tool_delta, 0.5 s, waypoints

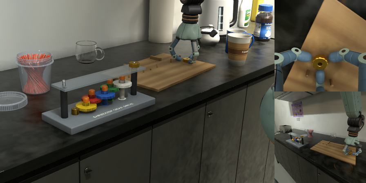R 200 436 1543, -1 100 1, -63 0 -77, 38, tips 0 -27 133, 23 13 132, -23 13 133. Base. Camera 447, 1 34 94, 100 -3 0

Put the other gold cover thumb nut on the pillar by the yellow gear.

R500500500500500500486t500504500i492496500m506497500 B500500500
